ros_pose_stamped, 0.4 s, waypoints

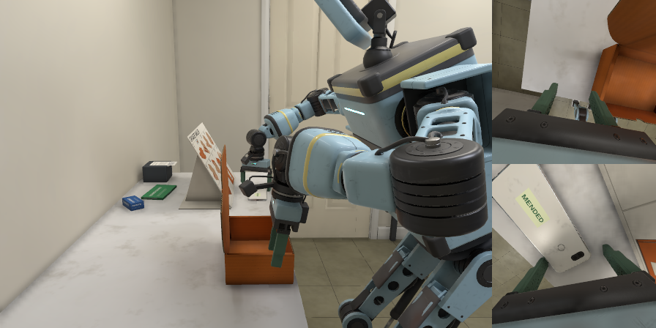R 399 -536 772, 0 -2 -100, 94 -35 1, 103. L 384 261 873, 18 0 -98, 1 -100 0, 60. Base. Camera 446 951 1223, 0 -97 -23, -100 0 -1
right_pose: {position: {x: 0.3988, y: -0.5363, z: 0.7725}, orientation: {x: 0.823, y: 0.568, z: -0.005, w: 0.007}}
right_gripper: {position: 0.1031}
left_pose: {position: {x: 0.3845, y: 0.2606, z: 0.8732}, orientation: {x: 0.996, y: 0.003, z: 0.088, w: 0.002}}
left_gripper: {position: 0.0597}
base: {forward: 0.0000, left: 0.0000, turn_left: 0.000}

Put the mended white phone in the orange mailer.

right_pose: {position: {x: 0.3988, y: -0.5251, z: 0.7865}, orientation: {x: 0.807, y: 0.590, z: -0.004, w: 0.007}}
right_gripper: {position: 0.1001}
left_pose: {position: {x: 0.3845, y: 0.2605, z: 0.8733}, orientation: {x: 0.996, y: 0.003, z: 0.088, w: 0.002}}
base: {forward: 0.0000, left: -0.0001, turn_left: 0.000}
